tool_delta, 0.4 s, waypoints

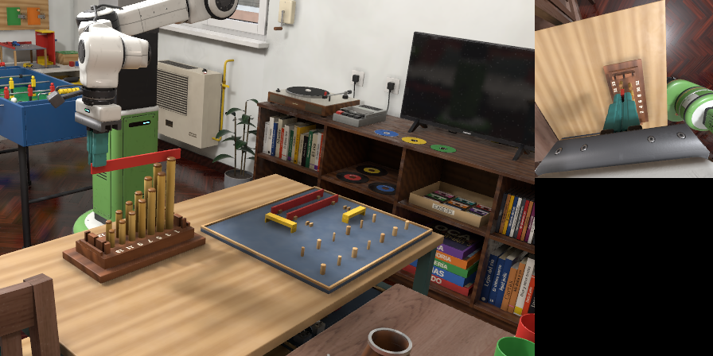R -322 410 1182, -2 100 -3, -75 0 67, 5. Base. Camera 658, 3 33 94, 100 -8 0

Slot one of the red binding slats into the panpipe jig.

R496499601500501500495
